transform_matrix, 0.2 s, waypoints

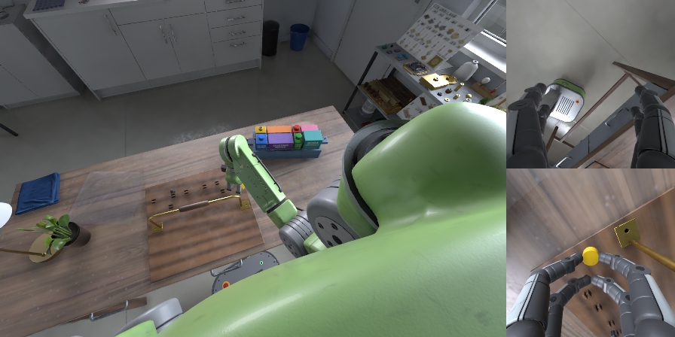R 419 -145 56, 3 3 -100, -76 65 0, 20, tips 19 -18 146, 18 19 147, -18 7 143, -18 -7 143. L 63 598 124, 0 0 -100, 89 45 0, 126, tips 18 74 147, 18 -74 147, -18 -74 147, -18 74 147. Base. Head -30 60. Camera 89 -32 782, 43 -25 -87, -50 -87 0
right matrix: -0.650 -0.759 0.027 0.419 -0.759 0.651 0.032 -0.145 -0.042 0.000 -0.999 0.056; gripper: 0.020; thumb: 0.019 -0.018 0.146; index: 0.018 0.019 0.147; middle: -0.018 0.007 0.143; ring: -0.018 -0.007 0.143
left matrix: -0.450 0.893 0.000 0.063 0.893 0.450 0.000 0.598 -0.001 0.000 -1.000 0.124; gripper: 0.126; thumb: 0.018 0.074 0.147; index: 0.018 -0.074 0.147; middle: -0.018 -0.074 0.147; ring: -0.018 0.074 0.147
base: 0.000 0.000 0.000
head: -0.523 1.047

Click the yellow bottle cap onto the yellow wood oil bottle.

right matrix: -0.650 -0.760 0.023 0.419 -0.759 0.650 0.031 -0.146 -0.038 0.002 -0.999 0.058; gripper: 0.006; thumb: 0.019 -0.008 0.143; index: 0.018 0.005 0.142; middle: -0.018 0.005 0.142; ring: -0.018 -0.005 0.142
left matrix: -0.450 0.893 0.000 0.063 0.893 0.450 -0.001 0.598 0.000 -0.001 -1.000 0.124
